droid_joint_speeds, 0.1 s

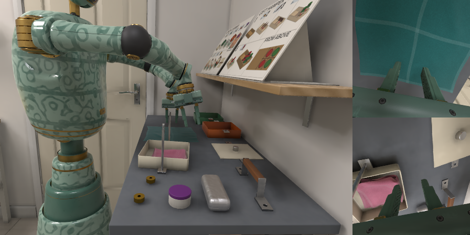R joints 94 12 -106 80 104 -98 7, 542 -83 127, 24 -22 -94, 97 11 22, 40. L joints 80 47 -99 103 101 -87 1, 441 230 56, 1 -1 -100, -99 -11 -1, 40. Torso joints 395. Base. Camera 511 -920 335, -4 97 -22, 100 5 4

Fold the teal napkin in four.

[-0.05, -0.40, 0.02, -0.19, 0.33, -0.13, 0.18, 0.64, -0.11, 0.36, 0.04, 0.00, -0.08, 0.14, -0.40, 0.64, 0.001, 0.000, 0.000, 0.00]
